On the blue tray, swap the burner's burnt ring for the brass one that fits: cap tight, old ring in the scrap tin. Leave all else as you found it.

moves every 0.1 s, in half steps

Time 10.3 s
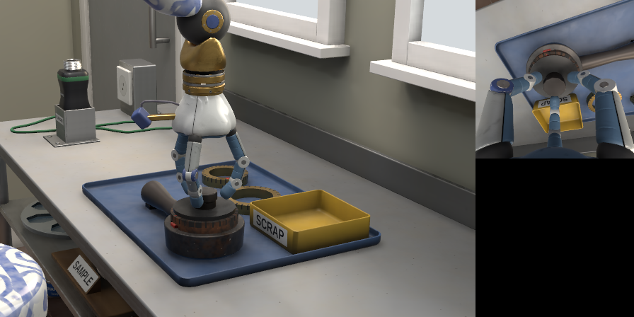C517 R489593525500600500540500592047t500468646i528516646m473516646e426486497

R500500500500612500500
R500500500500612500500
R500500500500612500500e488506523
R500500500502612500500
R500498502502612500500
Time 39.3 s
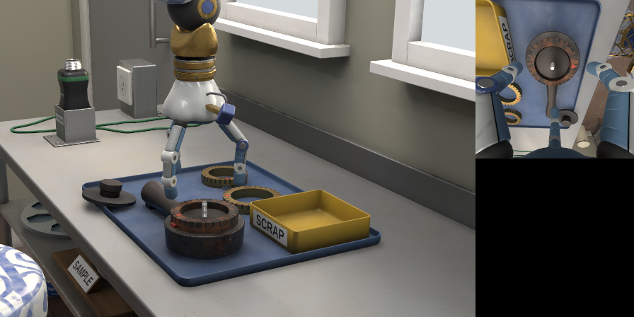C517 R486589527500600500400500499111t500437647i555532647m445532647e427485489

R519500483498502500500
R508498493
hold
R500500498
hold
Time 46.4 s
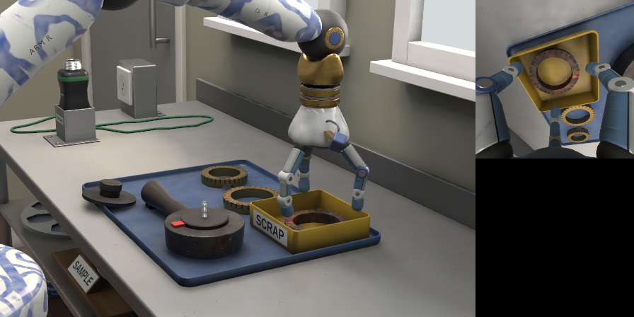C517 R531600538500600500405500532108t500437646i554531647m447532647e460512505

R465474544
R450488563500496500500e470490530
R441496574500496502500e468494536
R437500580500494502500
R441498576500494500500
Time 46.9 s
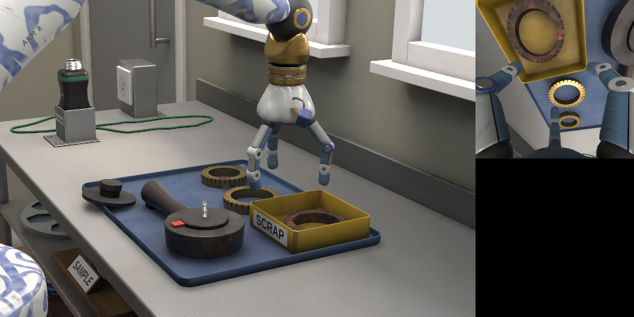C517 R520595553500600500404500529111t500436646i555532647m445532647e453510512

R446500568500496500500
R454500557500496500500
R469500540500496500500
R482498525
R491500511
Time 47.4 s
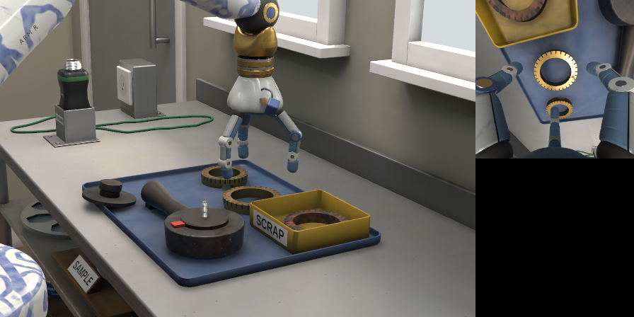C517 R508595568501600500403500525111t500436646i555532647m445532647e448510517

hold
R500500500
hold
hold
R500508500
R500520500
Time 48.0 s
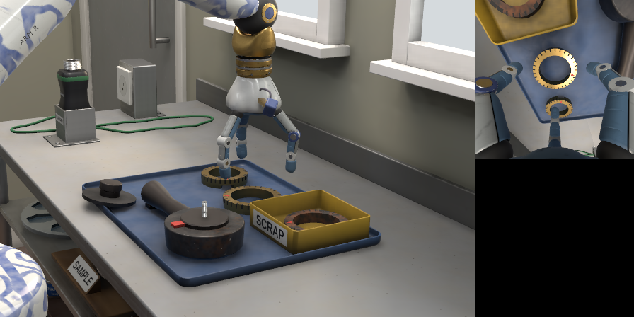C517 R508596569500600500403500525111t500436646i555532647m445532647e448511518

R500540500
R500554500
R500552502
R498544502t500505500i499499499m501499499
R498530500t500507500i497498499m503498499
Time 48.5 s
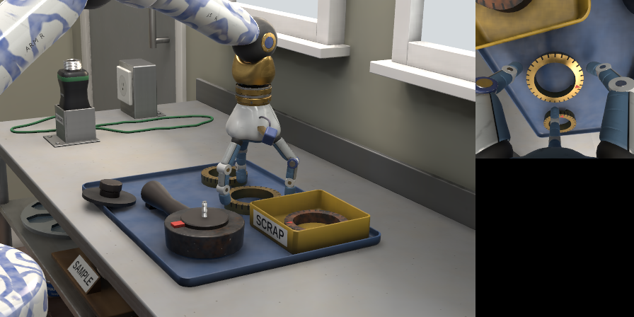C517 R507608569500600500403500525110t500437646i555531647m445532647e450515520

R500516500i496498500m504498500
R500508500t500502500i495497500m505497500
R500504500i495497500m505497500
Rt500501500i495497500m505497500
Rt500502500i495497500m505497500
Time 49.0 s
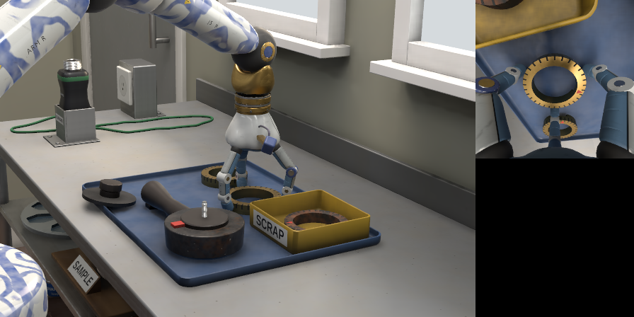C517 R507611569500600500403500525096t500443646i548528646m452528646e451516520

Rt500503500i499500500m505497500
Rt500504500m501500500
Rt500512500i483490499m517490499
R500500500t500526496i465480491m534480491
Rt500537491i453473481m546473481
Rm546474482
R500498500i454474482
R500488500t500536492
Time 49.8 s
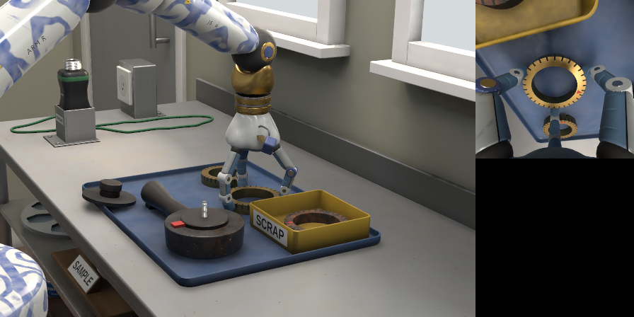C517 R507611569500600500403500525090t500446646i546526646m455526646e451516520

R500472500
R500444498
R498422496500498500500
R495416488500494500500e481468485
R490424477500490500500
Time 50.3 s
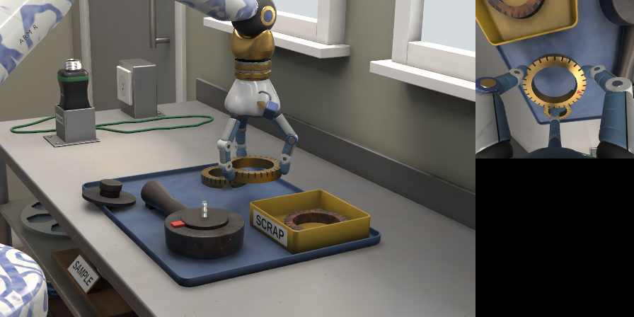C517 R507597568500600500403500523090t500446646i546526646m455526646e448510517

R479446451500484500500
R469470426500478500500
R462486408498476502500
R459496401498474502500
R459500399498474500500
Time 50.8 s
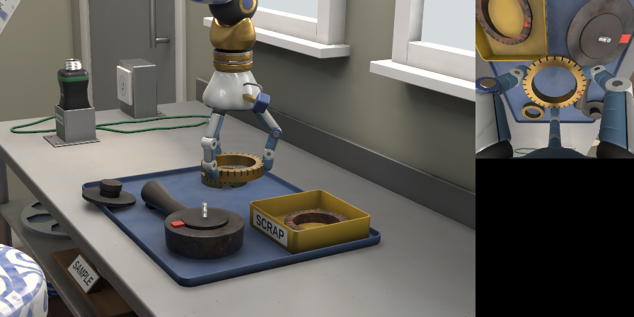C517 R498590546500600501400500502090t500447646i546526646m455526646e439495503

R459498399500474500500
R462498408498476500500
R467498420498478500500
R476498445498484500500
R486498467498490502500
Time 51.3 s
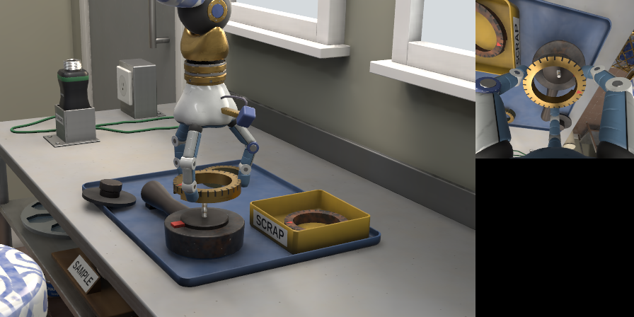C517 R489590526501600501401501483090t500447646i546526646m455526646e430485489

R495498486
R498498494
R500498496500500500500
R500498498
hold
hold
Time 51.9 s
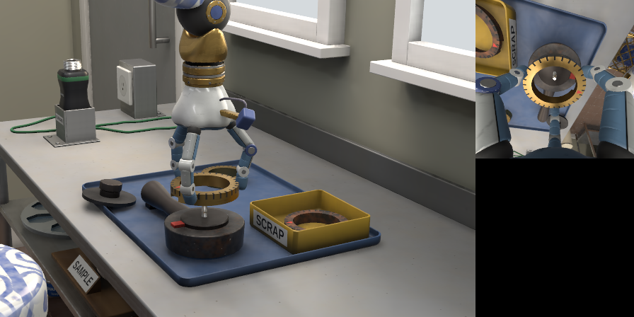C517 R489590525500600500402500482090t500446646i546526646m455526646e429485488

R500508502500498500500
R500520502
R498532500500498500500
R498536500
R498530500m546475482
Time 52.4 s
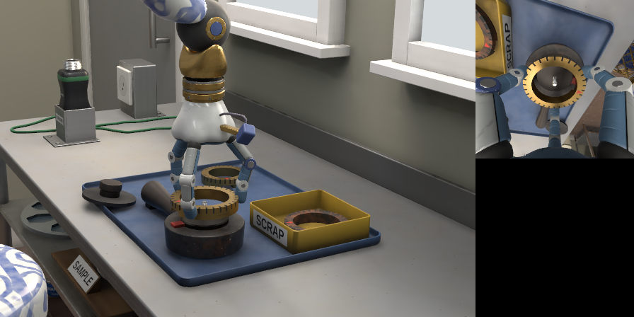C517 R489595525500600500402500480090t500446646i546526646m455526646e432486490

R500520500
R500512500
R500510500
hold
R500500500
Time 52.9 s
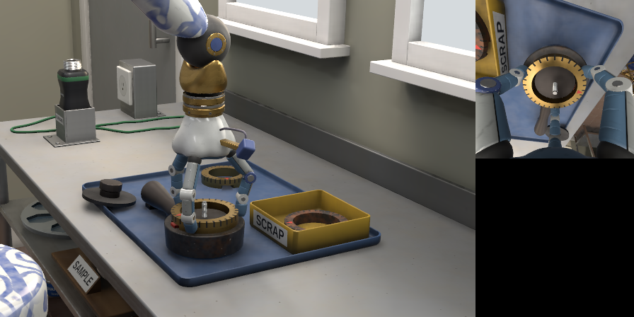C517 R489601525500600500402500480090t500447646i546526646m455527646e434488491

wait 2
R500500500t500518498i475486495m525486495
Rt500501500i500500501m500500501
Rt500499500i501500500m499500500
Rt500499500i501500500m499501500
Rt500499500i501500500m499501500
Rt500498500i501501500m499501500
Rt500492500i506504500m493504500
Rt500493500m494503500
Rt500496500i504502500
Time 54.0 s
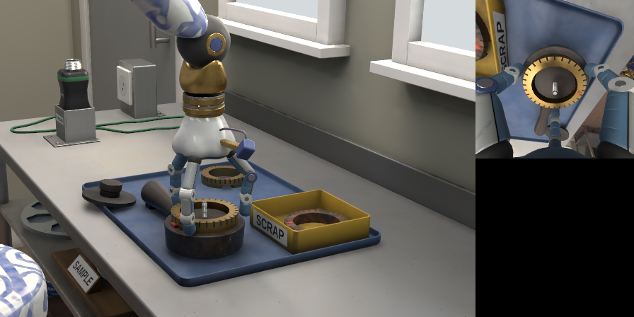C517 R489601525500600500402500480106t500438646i553531647m448531647e434488491

hold
Rt500501500
hold
R500494500
R500486500
R498470500t500506500i495497500m504497500
R494456504t500512500i490495500m509494500
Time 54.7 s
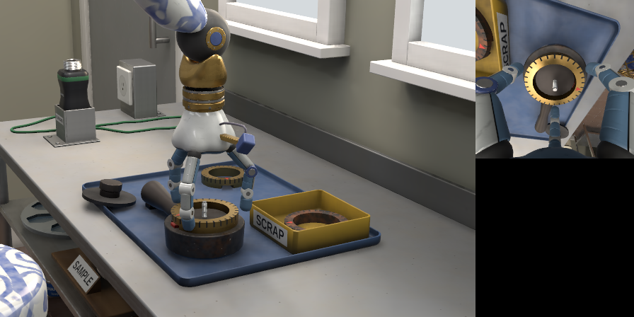C517 R489598525500600500402500480106t500439646i553530647m447531647e432487490

R485454517498500500500i490494500m510494500
R470464534496500502500t500507500i490494500m510494500
R457478553496500506500t500504500i490494500m510494500
R444492568496500506500t500504500i490494500m510494500e488504529
R437502574496498506500t500506500i490494500m510494500
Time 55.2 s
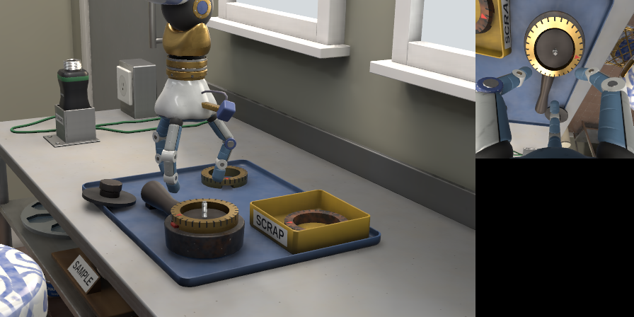C517 R480590536497600498402497480073t500452646i537521647m463522647e428485492

R435504579496498506500t500511500i495497500m505497500
R437502576497500508500t500512500i495498500m505497500
R437504576495500508500t500501500i498499500m502499500
R437504576494500506500t500507498i486492496m514492496
R437504576496500506500t500502500i498499500m502499500
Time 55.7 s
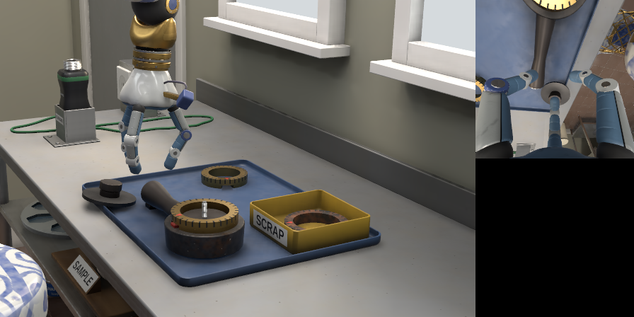C517 R462591556492599493403490480052t500462646i528516646m472516646e427489502

R441502570499500508500t500504501
R448502562499500508500t500505500i496497499m504498499
R461502547498500506500t500502500i502501500m498501500
R474500532498500504500
R487500517m496502501
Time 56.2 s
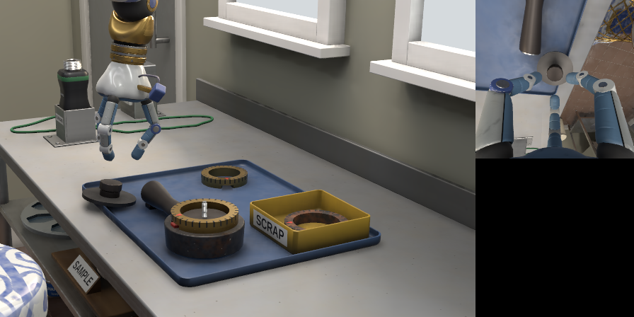C517 R450591571486599490403485480046t500468646i526515646m474515646e427494511

Ri502501501
hold
hold
hold
R498508498e494502506
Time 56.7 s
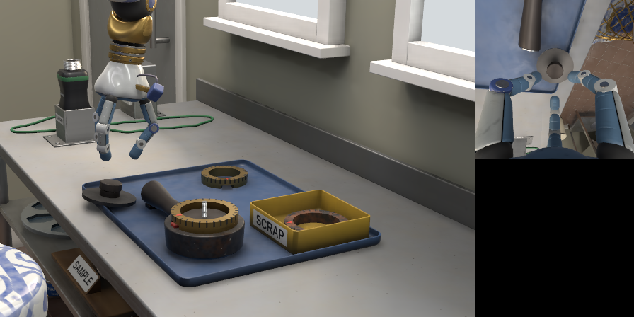C517 R450591572486599490403484480049t500468646i528516647m472516646e427494512

R498520498500500502500
R496536496
R494550494502500504500
R491550493
R494540494t500502500i497499500m502499500
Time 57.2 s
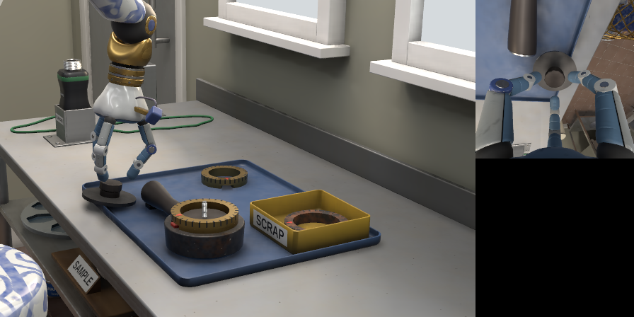C517 R448601571484598491404482480049t500468646i528516647m472516646e428496514

R496526496t500504500i496497500m504498500
R498516498i496497500
R500508498t500504500i496497500m504498500
R500504500t500504500i495498500m504498500
Rt500504500i495498500m504498500
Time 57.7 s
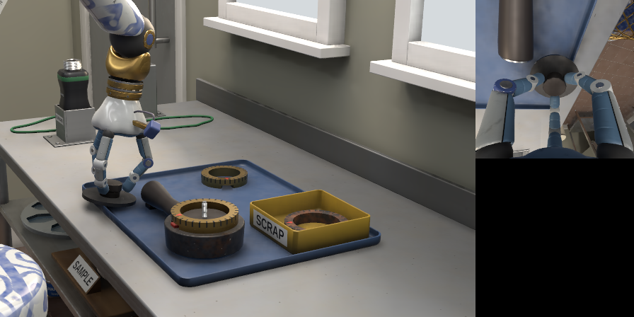C517 R448606570484598491404482480037t500473646i523513647m477513646e429497515

Rt500504500i495498500m504498500
Rt500499500i500500499m504498500
Rt500506498i491495496m507495497
Rt500519492i475486486m522487487
Rt500524488i469482480m528484481
R500498500i470483481
R500486498
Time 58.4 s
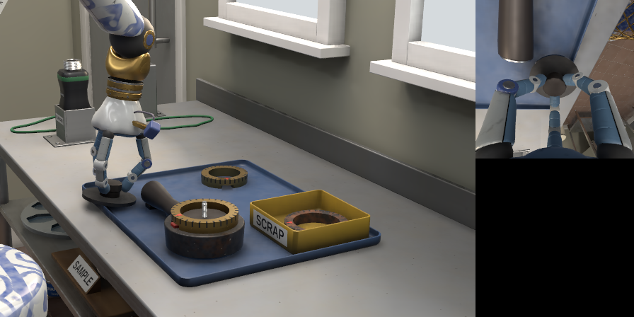C517 R448606570484598491404482480031t500476646i520511646m480511646e429497515

R500470498t500522489m527485483
R500444500t500525487i468481478m531483479
R502422498t500528485i465480474m534481475
R509418489502500498500t500531482i462478470m537479471
R520428477502500496500
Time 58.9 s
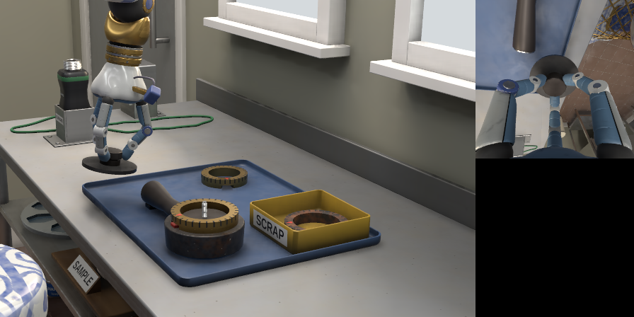C517 R449590569485599492403484480030t500477646i520511646m480511646e426492509

R541450453502500494500
R558474434504500494500t500530482
R569490423504500494500
R573496419503500492500
R575498417503500492500
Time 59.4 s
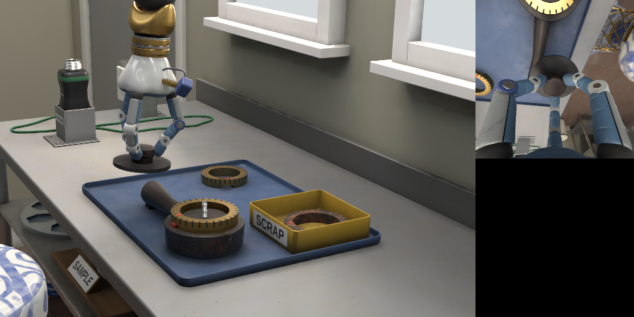C517 R466585550491600496403491480030t500477645i520511646m480512646e425486497

R575496417503500492500
R575496419503500492500
R573498419501500492500e503494478
R567500425502498494500
R558504436504498494500
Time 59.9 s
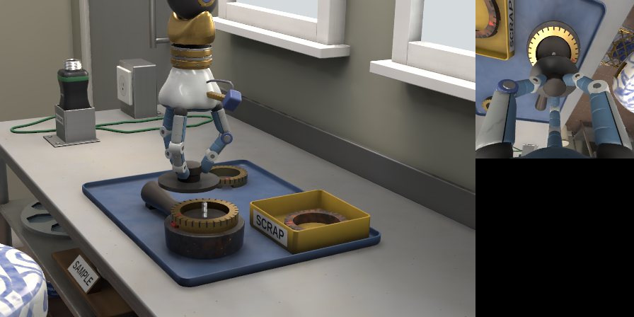C517 R485585530497600499402497479030t500477645i520511646m480512646e427484489

R539508457502500494500
R519510479
R506508494500500498500
R504502496
hold
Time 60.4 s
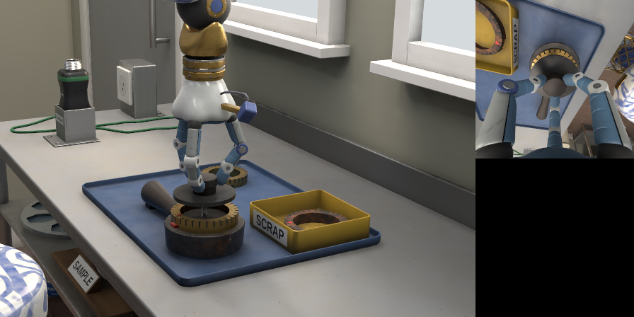C517 R489588525500600500402500479030t500477645i520511646m480512646e428485488

hold
hold
R498502500
R498506500
R500510500
R500512500
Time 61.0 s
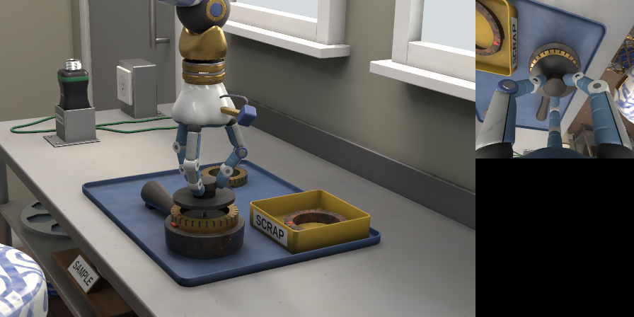C517 R489590525500600500402500479030t500477645i520511646m480512646e429485488

R500514500
R500512500
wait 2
R498498500
hold
R498498500500504500500t500528484i464480473m535480473
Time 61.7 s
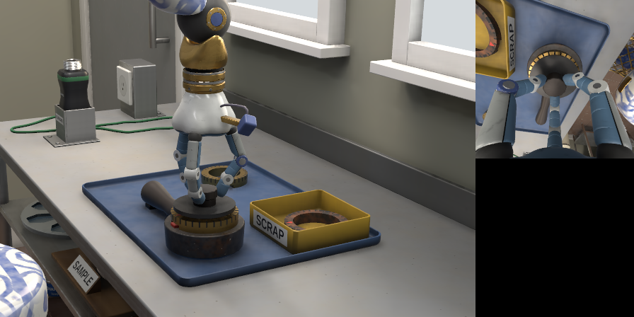C517 R489592525500600500402500479030t500477645i520511646m480511646e430485489

R498498500500522500500t500525487i467482477m532482477
R498498500500546500500t500523488i469483480m529483480
R500498500502576500500t500521490i471484482m527484482
R500498500502600500500t500520490i472485483m526485483
R498498500500612500500t500519491i473486484m525486484
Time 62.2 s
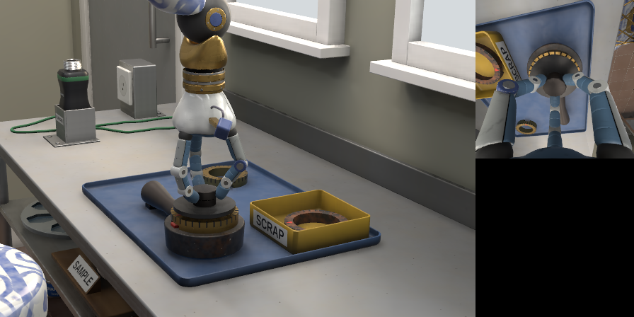C517 R489592525500600500405500530030t500476646i520511646m480512646e429485490

R498498500500614500500i474486485m525486485
R500498500500614500500i475487486m524487486e489502519
R500498500500612500500t500519492
R498498500500612500500t500518492
R498498500500612500500m523487486
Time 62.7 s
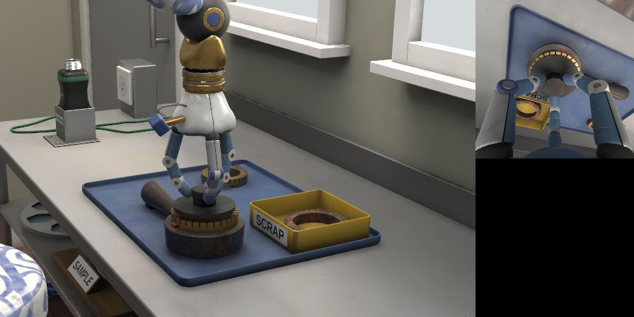C517 R489592525500600500478500598031t500476646i520511646m480511646e427486494

R498498500500612500500
R498498500502614500500i476488487
R498498500502614500500
R498498500500612502500e489506523
R498498500500612502500
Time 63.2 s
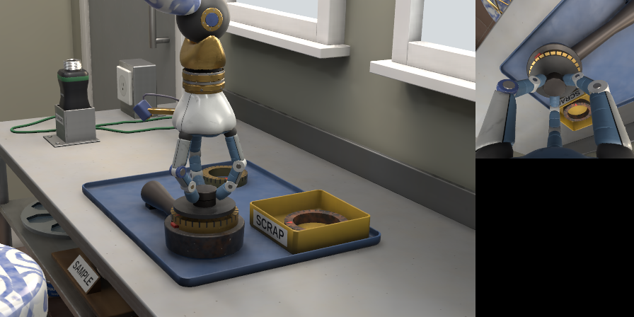C517 R489592525500600500565500576031t500476646i520512646m480511646e425487498

R498498500500612500500
R498498500500612500500
R498498500500614500500
R498498500500614500500e486508527
R498498500500612500500
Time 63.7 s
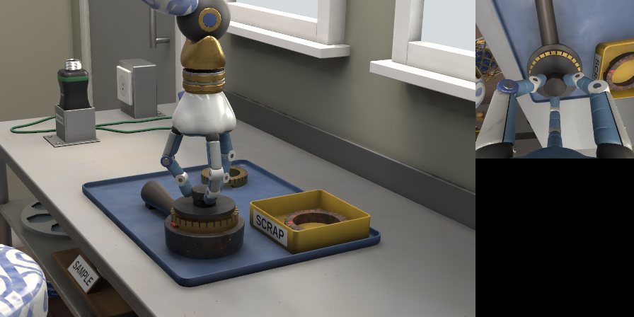C517 R489592525500600500596500472031t500477646i520512646m480512646e421488504

R498498500500612500500
R498500500500612500500
R498500500500612500500
R498498500500612500500e482518537
R498500500500612502500
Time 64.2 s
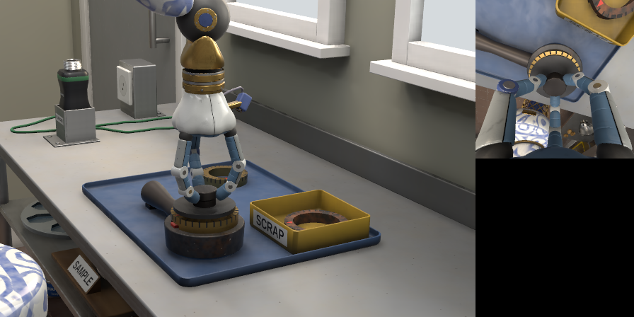C517 R489592525500600500535500406031t500477646i520512647m480512646e417491512

R498500500500610502500
R498498500500598500500
R498502500500582500500t500513495i481490491m517489491
R498502500500558500500t500505498i493496497m506496497
R498502500500532500500t500499500i500501500m500501500
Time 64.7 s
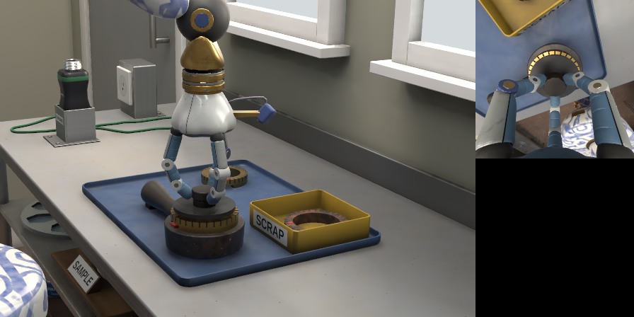C517 R489592525500600500450500413031t500476646i521511647m480512646e414496520

R498502500500494502500i501501500m499501500
R500502500500460502500t500499500i500501500m498500500
R500502500500424500500t500498500i501501500m498501500e511486477
R500500500500400500500t500495500i505503500m495503500
R500498498500390500500t500495500m495503500
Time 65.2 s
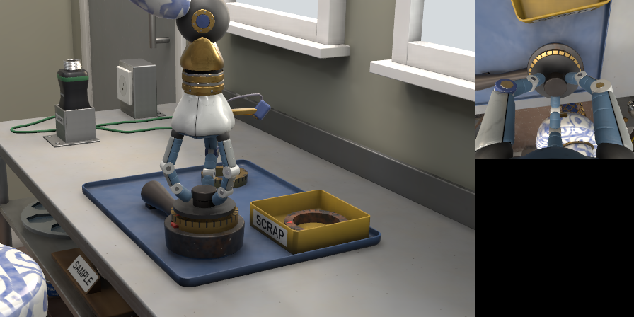C517 R488593525500600500489500401039t500472646i525514647m477514646e416494516

R502498500500388500500
R500498500502388500500
R500498500502388500500i500500499
R500498498500388498500
R500500500500388498500m499499501
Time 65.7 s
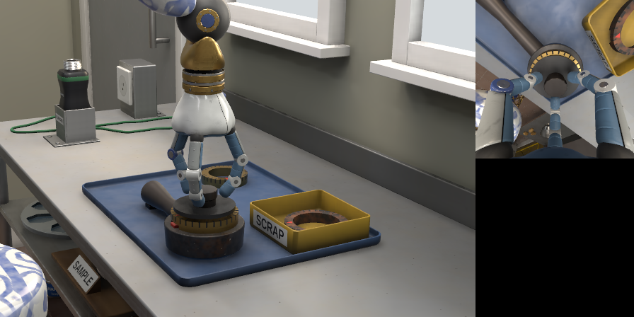C517 R489592525500600500580500440047t500469646i527516646m473516646e420489506

R500500500500388500500e511494481
R502498500500388500500
R500498500500388500500
R500500500500388500500
R500500500500388500500
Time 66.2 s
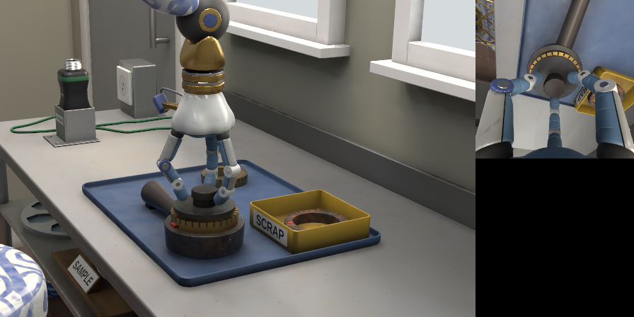C517 R489592525500600500592500539047t500469646i527516646m472515647e424487500

R500500500500388500500
R500500498500388500500
R500498500500388498500
R500498500500388498500
R500500500498388500500
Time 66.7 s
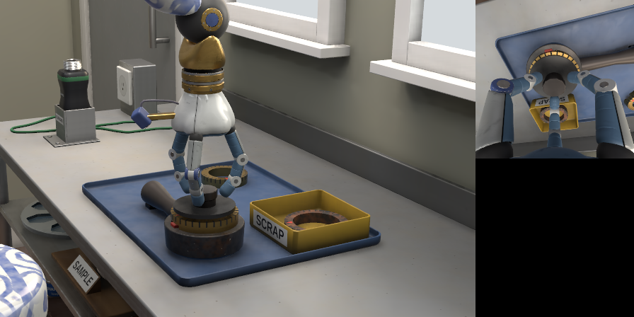C517 R489592525500600500524499597047t500469646i527516646m472515647e426486495

R500500500498388500500
R500500500500388500500e505498492
R500498500500388500500
R500500500500388500500
R502500500500388498500
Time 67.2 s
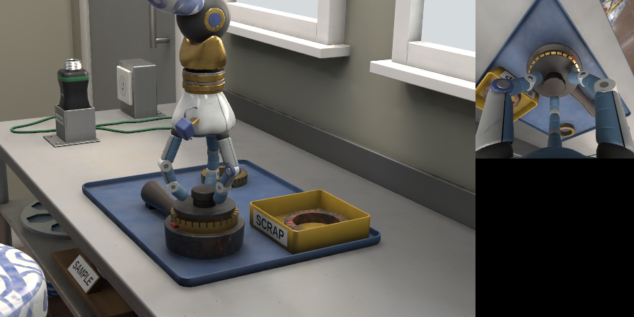C517 R489593525500600500422500562047t500469646i527516646m472515647e429486492

R500500500500390498500
R500498500500402500500
R500498498500420500500t500502501i498499501m503499500
R500500498500444500500t500504501i497498501m505497500
R500500500500464500500t500504500i496498500m505497499
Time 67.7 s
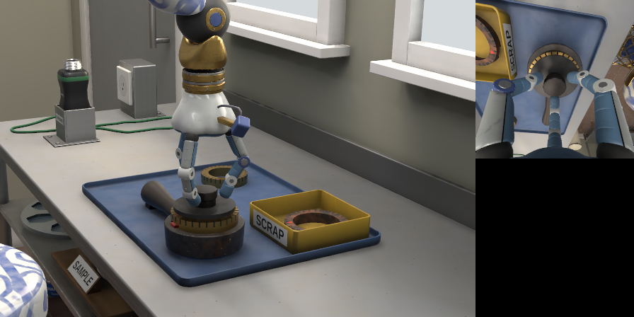C517 R489592525500600500400500490045t500470647i527515647m474515647e430485489

R500500502500482500500t500506500i495497500m505497500
Rt500506500i495497500m505497500
Rt500505500i495497500m504498500
Rt500504498i496497498m504498498
R500500498500504500500t500511495i486492493m514492493
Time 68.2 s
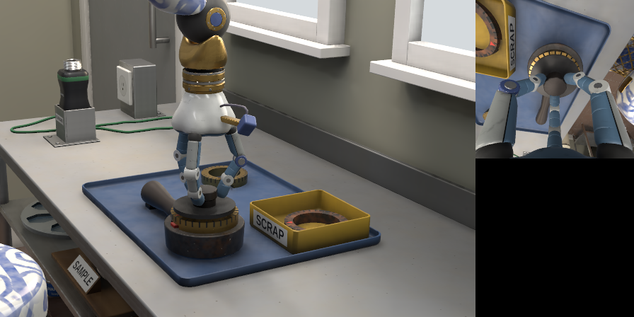C517 R489592525500600500402500479034t500475647i522513647m479512647e430485489

R500500498500522500500t500518491i478487487m522488487
R500500500500546500500t500520490i476486486m524486486
R500498500500576500500
R498498500500600500500t500519491e489500515
R498498498500610500500i476487487
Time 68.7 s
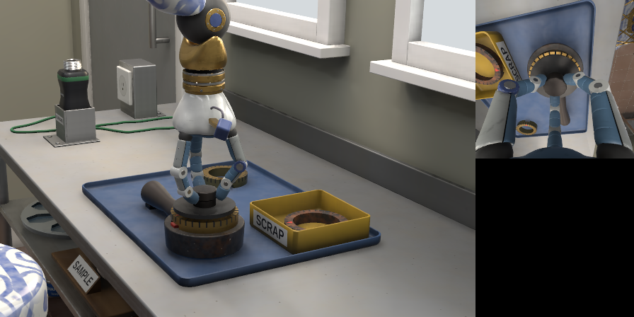C517 R489593525500600500405500531031t500477646i521512646m480511646e429485491

R498498498500614502500
R498498500502612502500
R498498500500612500500
R498498500500612500500
R498500500500614500500e487502519
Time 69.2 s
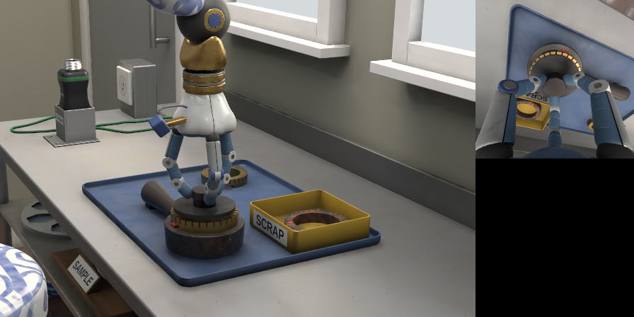C517 R489593525500600500468500595031t500477646i521512646m480511646e427486494

R498500500502612500500
R498498502502612502500
R498498500500614502500
R498500502500614500500
R498500502500612500500
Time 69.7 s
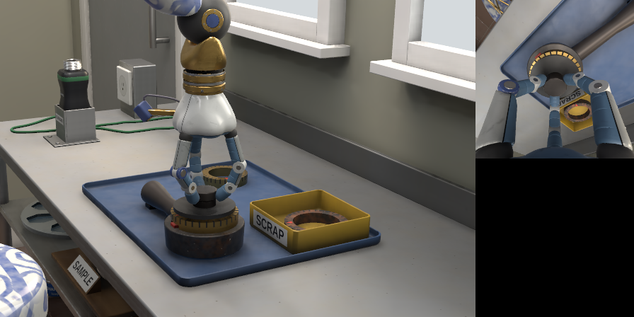C517 R489593525500600500573500568031t500477646i521512646m480511646e425487498

R498500502502612500500e487506521
R498500502502612500500
R498500502500612500500
R498500502500612502500
R500500502500612500500
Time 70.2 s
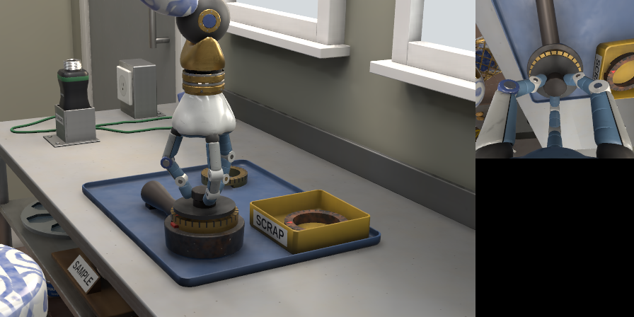C517 R489593525500600500596500472031t500477646i521512646m480512646e422488504

R500500502500614500500e484510531
R500500502500614500500
R500500502502612500500
R500500500502612500500e482516533
R500500500500612500500
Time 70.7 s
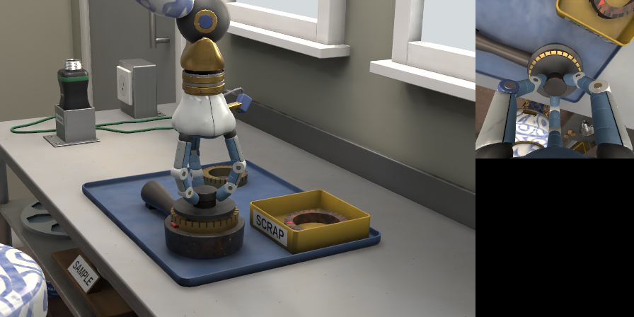C517 R489593525500600500535500406031t500477646i521512646m480512646e418491512

R500500502498610500500
R500500500500598500500
R500500500500580500500t500514494i481490491m517488491
R500500500500556500500t500505498i493496497m506496497
R500500500500532500500t500499500i500501500m500501500
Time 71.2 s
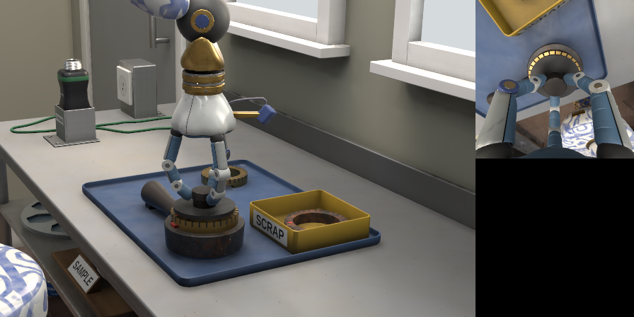C517 R489593525500600500447500415032t500477646i522512646m480512646e414496520

R500500500500496500500t500499500i501501500m499501500
R500500500500460500500t500499500i501501500m499501500
R500500498500424500500t500498500i501501500m498501500
R500500498500400500500t500494500i504502500m495503500e514480469
R500500500500390500500t500494500i505502500
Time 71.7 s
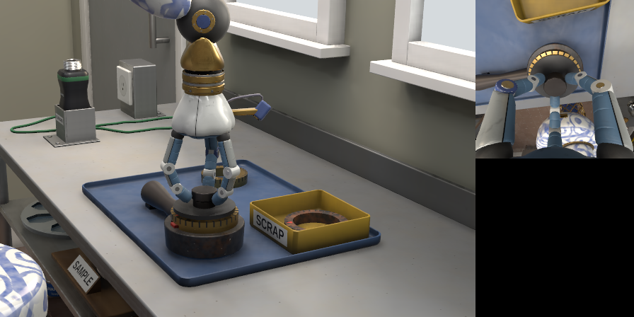C517 R489593525500600500489500401039t500473646i524514647m477514646e416493516

R500500500500388500500t500496500i503501500m496502500
R500498500500388500500
R500498500500388500500
R500498500500388500500
R500500500500388500500
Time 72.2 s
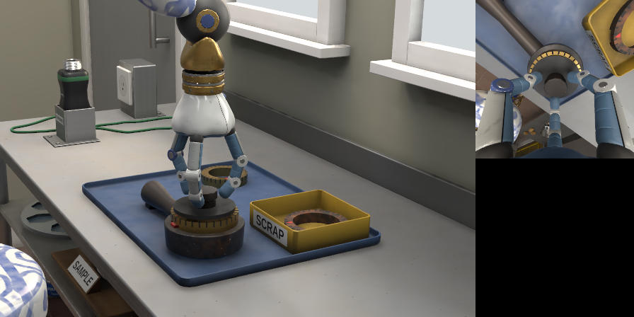C517 R489593525500600500580500440047t500469646i527516647m473516646e421489506

R500500500500388500500
R500500500500388500500e509494479
R500498500500388500500
R500498500500388500500
R502498500500388500500
